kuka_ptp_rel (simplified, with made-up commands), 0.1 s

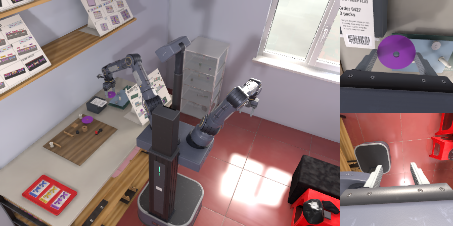R joints -16 -11 -29 112 -26 75 -6, 296 -365 306, 0 0 -100, -1 -100 0, 62. L joints 50 36 -36 73 19 58 8, 216 701 120, 0 0 -100, 100 4 0, 85. Torso joints 536. Base. Camera -1192 -511 1441, 69 33 -64, 46 -89 4

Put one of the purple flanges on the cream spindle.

L: PTP_REL {A1 -2.49, A2 1.00, A3 -0.27, A4 -1.17, A5 -0.47, A6 0.52, A7 3.45}
L: GRIP(70.5)
